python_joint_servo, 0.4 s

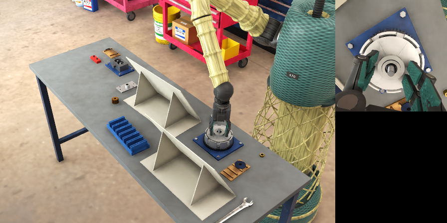R joints 135 24 25 126 -69 -38 37, 583 -158 83, 0 -1 -100, -51 86 -1, 59. Torso joints 676. Camera 1828 531 1301, -61 -49 -62, -62 78 -1
arm.servo_j([2.351, 0.421, 0.444, 2.197, -1.208, -0.657, 0.638])
arm.gripper.move(0.059)
torso.move(0.676)

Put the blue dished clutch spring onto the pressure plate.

arm.servo_j([2.357, 0.426, 0.446, 2.198, -1.202, -0.663, 0.632])
arm.gripper.move(0.063)
